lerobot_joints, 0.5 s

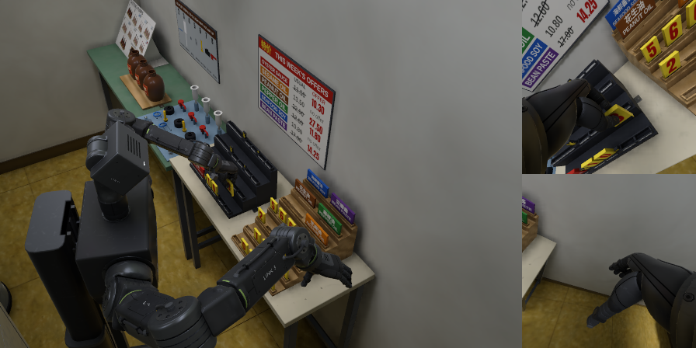R joints -29 134 41 109 97 -56 53, 527 -226 406, 0 0 -100, 100 0 0, 81, tips 13 -10 103, 18 89 104, 3 90 105, -11 90 102, -24 88 86. L joints 103 104 -122 133 39 -58 66, 379 414 153, 2 0 -100, -93 -36 -2, 0, tips 13 -29 105, 14 -46 106, 6 -37 59, -8 -34 52, -18 -33 48. Torso joints 741. Base. Camera 251 -849 1344, 14 73 -67, 98 -19 0
{"right_j1.pos": -28.8, "right_j2.pos": 133.8, "right_j3.pos": 41.2, "right_j4.pos": 109.1, "right_j5.pos": 97.5, "right_j6.pos": -56.0, "right_j7.pos": 53.4, "right_grip.pos": 100, "right_thumb_x.pos": 12.5, "right_thumb_y.pos": -10.3, "right_thumb_z.pos": 103.3, "right_index_x.pos": 17.7, "right_index_y.pos": 89.0, "right_index_z.pos": 104.3, "right_middle_x.pos": 3.3, "right_middle_y.pos": 89.6, "right_middle_z.pos": 105.3, "right_ring_x.pos": -10.5, "right_ring_y.pos": 89.9, "right_ring_z.pos": 102.2, "right_little_x.pos": -23.7, "right_little_y.pos": 87.8, "right_little_z.pos": 85.8, "left_j1.pos": 103.0, "left_j2.pos": 104.4, "left_j3.pos": -121.8, "left_j4.pos": 133.3, "left_j5.pos": 39.1, "left_j6.pos": -58.2, "left_j7.pos": 66.2, "left_grip.pos": 0, "left_thumb_x.pos": 13.0, "left_thumb_y.pos": -29.2, "left_thumb_z.pos": 104.7, "left_index_x.pos": 14.0, "left_index_y.pos": -46.0, "left_index_z.pos": 105.8, "left_middle_x.pos": 5.7, "left_middle_y.pos": -36.6, "left_middle_z.pos": 58.9, "left_ring_x.pos": -8.0, "left_ring_y.pos": -33.8, "left_ring_z.pos": 52.3, "left_little_x.pos": -18.2, "left_little_y.pos": -33.0, "left_little_z.pos": 47.7, "t1.pos": 741.3, "forward.pos": 0.0, "left.pos": 0.0, "turn_left.pos": 0.0}

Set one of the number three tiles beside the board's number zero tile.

{"right_j1.pos": -28.9, "right_j2.pos": 133.9, "right_j3.pos": 41.1, "right_j4.pos": 109.0, "right_j5.pos": 97.4, "right_j6.pos": -55.9, "right_j7.pos": 53.4, "right_grip.pos": 100, "right_thumb_x.pos": 12.5, "right_thumb_y.pos": -10.3, "right_thumb_z.pos": 103.3, "right_index_x.pos": 17.8, "right_index_y.pos": 89.0, "right_index_z.pos": 104.3, "right_middle_x.pos": 3.3, "right_middle_y.pos": 89.6, "right_middle_z.pos": 105.3, "right_ring_x.pos": -10.6, "right_ring_y.pos": 89.9, "right_ring_z.pos": 102.2, "right_little_x.pos": -23.7, "right_little_y.pos": 87.8, "right_little_z.pos": 85.8, "left_j1.pos": 96.5, "left_j2.pos": 107.8, "left_j3.pos": -128.9, "left_j4.pos": 125.3, "left_j5.pos": 28.6, "left_j6.pos": -43.0, "left_j7.pos": 68.6, "left_grip.pos": 0, "left_thumb_x.pos": 13.6, "left_thumb_y.pos": -34.0, "left_thumb_z.pos": 103.3, "left_index_x.pos": 14.4, "left_index_y.pos": -41.2, "left_index_z.pos": 105.0, "left_middle_x.pos": 5.7, "left_middle_y.pos": -36.6, "left_middle_z.pos": 57.9, "left_ring_x.pos": -8.1, "left_ring_y.pos": -33.9, "left_ring_z.pos": 52.1, "left_little_x.pos": -17.2, "left_little_y.pos": -34.0, "left_little_z.pos": 46.7, "t1.pos": 741.6, "forward.pos": -0.1, "left.pos": 0.1, "turn_left.pos": 0.0}
